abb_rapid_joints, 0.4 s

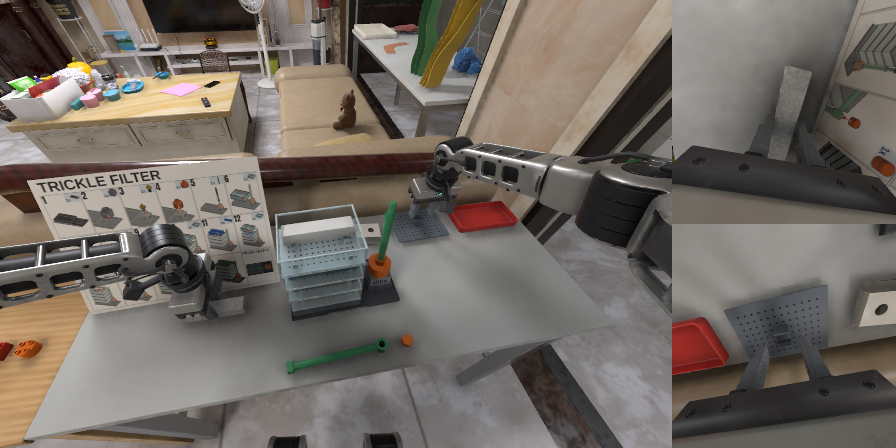R joints 75 28 -97 48 -93 61 13, 609 -255 822, 17 3 -98, -17 99 0, 44. L joints 62 59 -95 110 -115 68 -26, 361 261 791, 0 0 -100, 99 14 0, 28. Torso joints 441. Base. Camera 119 -2 1313, 67 -2 -74, -3 -100 0
T_ROB_R: MoveAbsJ [75.1,27.7,-97.0,48.3,-93.1,60.9,12.9], vmax, fine, tool0;
T_ROB_R: g_MoveTo 43.6;
T_ROB_L: MoveAbsJ [62.0,59.5,-95.2,109.7,-114.5,68.3,-26.0], vmax, fine, tool0;
T_ROB_L: g_MoveTo 28.4;
Set_torso [441.5];
Set_base [0.0,0.0,0.0];

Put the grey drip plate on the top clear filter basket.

T_ROB_L: MoveAbsJ [62.8,60.1,-94.7,110.8,-113.9,69.3,-26.0], vmax, fine, tool0;
T_ROB_L: g_MoveTo 0.0;
